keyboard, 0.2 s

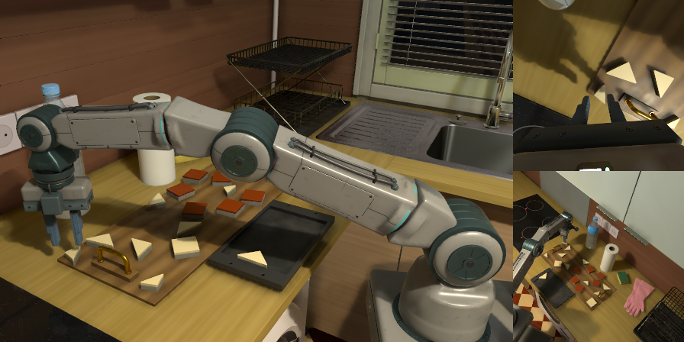R -354 502 743, 1 100 0, 100 -1 8, 32. Base. Camera 559, 1 43 90, 100 -2 0

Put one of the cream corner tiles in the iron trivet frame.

> f4 e1
